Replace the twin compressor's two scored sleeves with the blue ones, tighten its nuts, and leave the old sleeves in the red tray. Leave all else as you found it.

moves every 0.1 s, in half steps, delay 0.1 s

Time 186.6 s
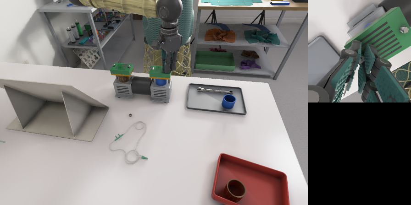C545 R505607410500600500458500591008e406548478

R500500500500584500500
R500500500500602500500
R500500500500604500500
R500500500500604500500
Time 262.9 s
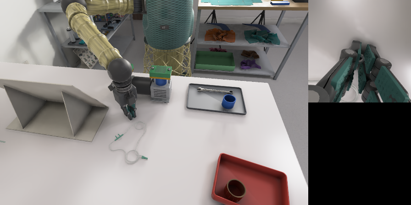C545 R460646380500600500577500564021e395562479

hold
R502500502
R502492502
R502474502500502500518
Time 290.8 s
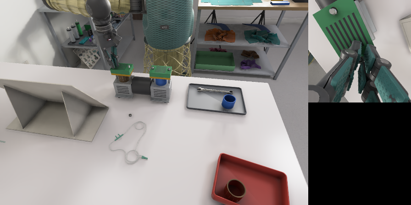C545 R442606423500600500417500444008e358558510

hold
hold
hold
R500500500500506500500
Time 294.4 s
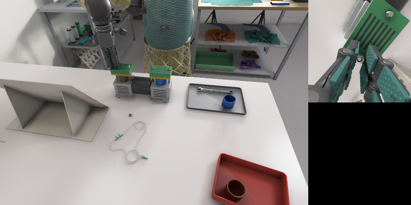C545 R442606423500600501507501400008e372523518

R500500500498486500500
R500500500500448500500
R500500500500412500500
R500500500500398500500
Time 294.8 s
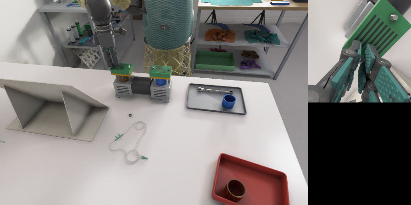C545 R442606423500600501534500406008e370526517

R502500500500396500500
R502500500500396500500
R500500500498396500500
R500500500500396500500e483536493
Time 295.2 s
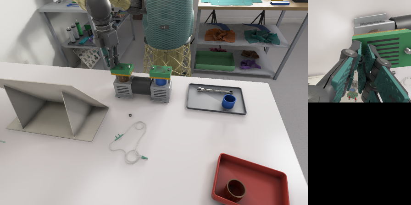C545 R442606423500600500591500458008e366533516

R500500500500398500500
R500500500500396500500
R500500500500396500500
R500500500500396500500
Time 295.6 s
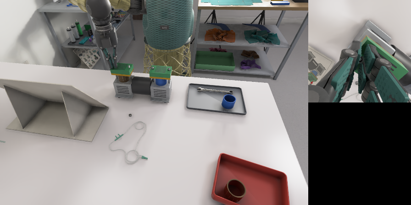C545 R442606423500600500594500535008e364539514

R500500500500396500500
R500500500500396500500
R500500500500396500500e489530492
R500500500500398502500
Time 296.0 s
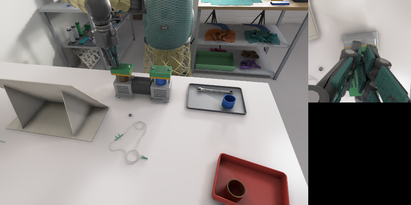C545 R442606423500600500541500591008e361545513

R500502500498396500500
R500502500500396500500
R500500500500396502500
R502498500500396502500
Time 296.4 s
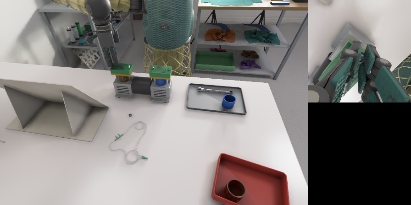C545 R442606423500600500464500593008e360549512

R502496500500396500500e495524493
R500494500500396500500
R500492500500410500500
R502496500500450500500
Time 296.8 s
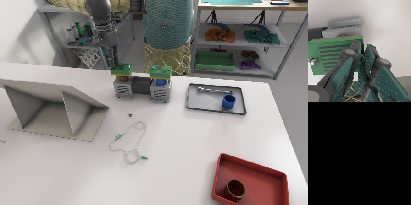C545 R442605423500600500409500541008e359554511

R502500500500486500500
hold
hold
R502492500
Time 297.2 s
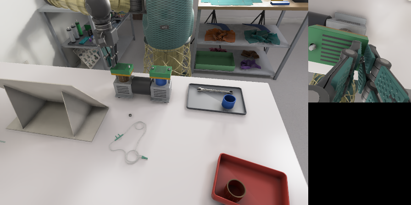C545 R442605423500600500404500528008e359554511

R496484501500502500500
R464480509500514500500
R431486514500528500500
R417518515500538500500
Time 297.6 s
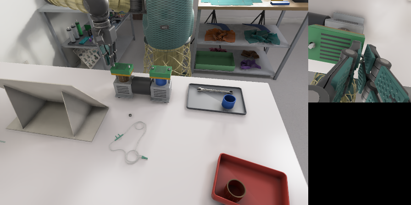C545 R437602424500600500406500535008e355553516

R423554514500542500500e457534544
R436584510500544502500e462544535
R446598510500544502500
R454604509500544500500
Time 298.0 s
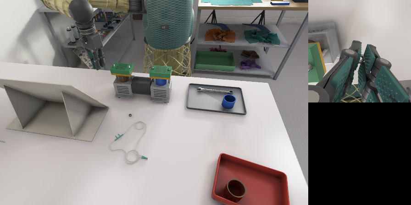C545 R421615427500600500422500563008e347561524

R462606508500542500500
R473604506500536500500
R483596503500528500500
R493568503500516500500
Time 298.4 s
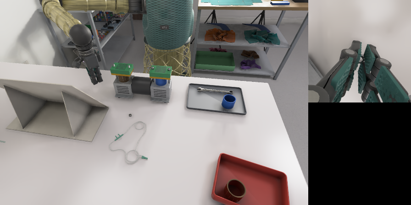C545 R413639429500600500444500583008e344569526

R498538502
R502516500
R502510500
R502508500e498510500
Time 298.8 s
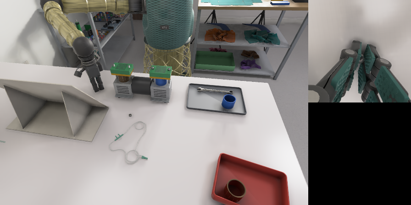C545 R413646429500600500448500585008e344571526

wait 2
R500504500
R500502500
hold
R502502500500500500514
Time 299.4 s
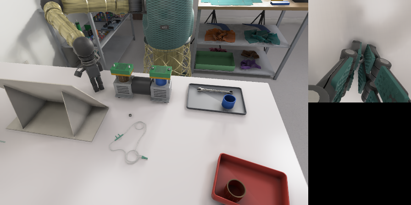C545 R413646429500600500448500585008e343572526

hold
hold
hold
R500500502
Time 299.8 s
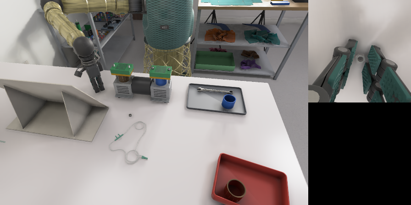C545 R413646429500600500448500585022e343572526

R500492502
R500474500500500500540
R506442499498508500540
R514414498500516500540
